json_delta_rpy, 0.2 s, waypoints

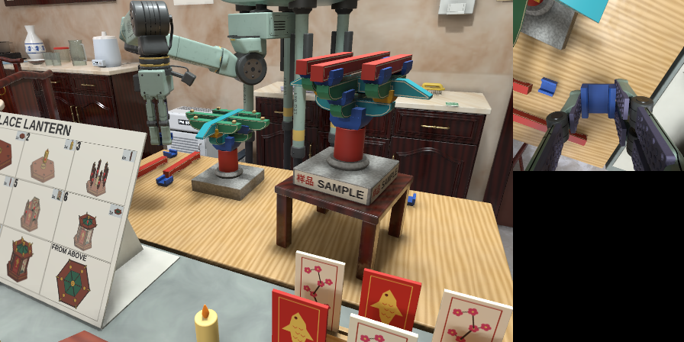R 698 235 185, 0 0 -100, 69 73 0, 33. Base. Camera 1069 962 421, -62 -68 -39, -73 68 -2

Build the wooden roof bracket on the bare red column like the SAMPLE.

{"arm": {"position": {"x": -32.5, "y": 16.5, "z": 41.8}, "rotation": {"roll": -0.4, "pitch": 0.3, "yaw": -7.3}, "grip": 0.20}}
